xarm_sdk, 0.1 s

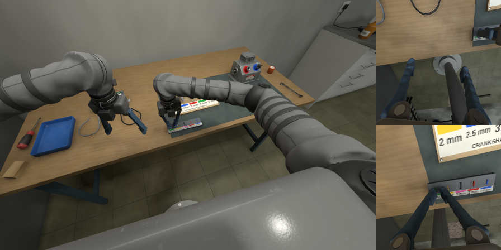R 515 -49 34, 0 0 -100, 3 -100 0, 10. L 440 135 161, 0 0 -100, -25 -97 0, 124. Camera 91 -19 596, 58 -15 -80, -26 -97 0
right.set_servo_cartesian([514.6, -48.6, 34.0, 179.8, 0.0, 1.8])
right.set_gripper_position(69)
left.set_servo_cartesian([440.2, 135.4, 160.8, 180.0, 0.0, -14.3])
left.set_gripper_position(850)

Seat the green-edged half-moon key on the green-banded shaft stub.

right.set_servo_cartesian([527.8, -41.9, 32.0, 179.8, 0.0, 1.8])
left.set_servo_cartesian([440.5, 135.2, 160.8, 180.0, 0.0, -14.3])
